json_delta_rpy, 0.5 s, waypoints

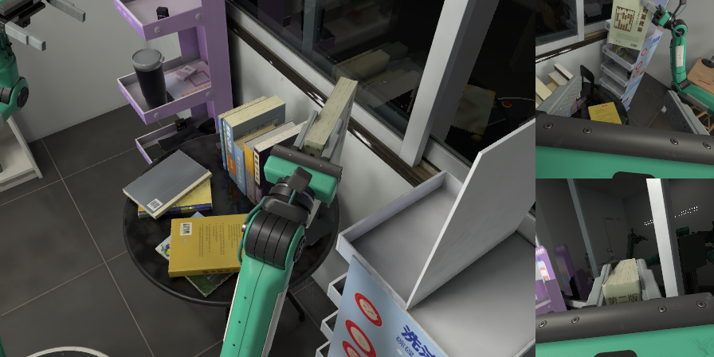R 764 -231 610, 82 49 31, 52 -85 -5, 32. L 494 252 634, 52 -78 -34, -82 -57 6, 110. Camera 373 -647 1118, 37 55 -75, 83 -56 -1

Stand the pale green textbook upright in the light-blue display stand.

{"right": {"position": {"x": 21.6, "y": -23.1, "z": 44.0}, "rotation": {"roll": -1.1, "pitch": -3.5, "yaw": -4.7}, "grip": 0.00}, "left": {"position": {"x": -0.8, "y": 0.2, "z": 0.3}, "rotation": {"roll": 0.0, "pitch": -0.1, "yaw": 0.0}}}
